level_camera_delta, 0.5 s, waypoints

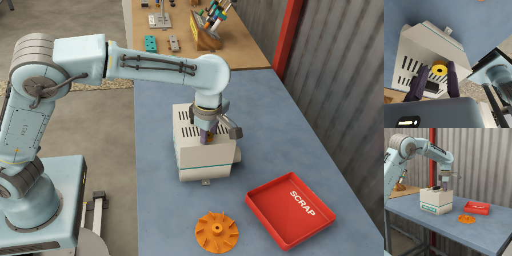R 50 548 553, 0 100 0, -57 0 -82, 39. Base. Camera 715, 2 68 73, 100 -3 0

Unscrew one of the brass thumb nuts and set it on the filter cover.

R492500506500576500500 B500500500
